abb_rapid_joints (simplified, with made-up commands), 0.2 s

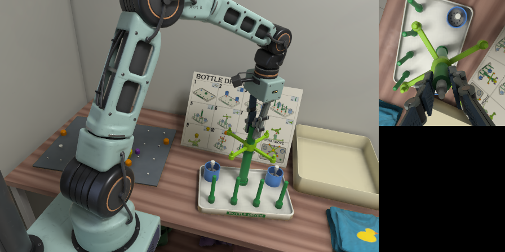R joints 13 24 -28 93 12 66 3, 437 -283 242, 0 0 -100, 74 67 0, 24. Torso joints 340. Base. Camera -325 -262 747, 80 19 -57, 27 -96 5
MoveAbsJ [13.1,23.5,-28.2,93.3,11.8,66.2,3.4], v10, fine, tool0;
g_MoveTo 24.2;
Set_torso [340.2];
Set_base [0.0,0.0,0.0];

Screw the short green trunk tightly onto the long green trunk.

MoveAbsJ [9.0,24.4,-33.6,93.2,13.8,66.7,29.4], v150, fine, tool0;
g_MoveTo 0.4;
Set_base [-0.1,-0.2,0.0];
